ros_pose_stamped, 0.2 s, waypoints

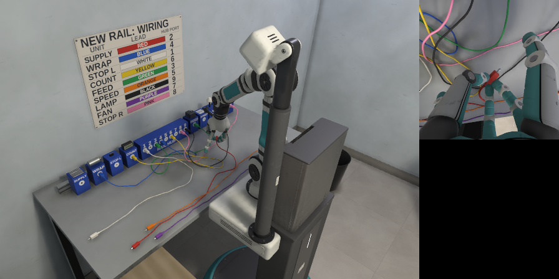R 437 -133 96, 18 -10 -98, -85 -51 -10, 9, tips 0 -12 146, 91 -29 144, 7 10 146, -7 10 145, -98 -32 141. Base. Camera -408 812 969, 57 -60 -57, -72 -69 1
pose: {position: {x: 0.4368, y: -0.1329, z: 0.0960}, orientation: {x: -0.863, y: 0.495, z: -0.104, w: 0.001}}
gripper: {position: 0.0086}
thumb: {thumb_x: 0.0000, thumb_y: -0.0125, thumb_z: 0.1462}
index: {index_x: 0.0910, index_y: -0.0294, index_z: 0.1442}
middle: {middle_x: 0.0073, middle_y: 0.0099, middle_z: 0.1464}
ring: {ring_x: -0.0065, ring_y: 0.0101, ring_z: 0.1454}
little: {little_x: -0.0978, little_y: -0.0316, little_z: 0.1410}
base: {forward: 0.0000, left: 0.0000, turn_left: 0.000}

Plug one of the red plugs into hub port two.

pose: {position: {x: 0.4712, y: -0.0757, z: 0.0947}, orientation: {x: -0.904, y: 0.409, z: -0.123, w: 0.019}}
gripper: {position: 0.0000}
thumb: {thumb_x: 0.0000, thumb_y: -0.0038, thumb_z: 0.1415}
index: {index_x: 0.0889, index_y: -0.0289, index_z: 0.1450}
middle: {middle_x: 0.0021, middle_y: 0.0032, middle_z: 0.1417}
ring: {ring_x: -0.0020, ring_y: 0.0041, ring_z: 0.1414}
little: {little_x: -0.0928, little_y: -0.0306, little_z: 0.1440}
base: {forward: 0.0001, left: 0.0000, turn_left: 0.000}
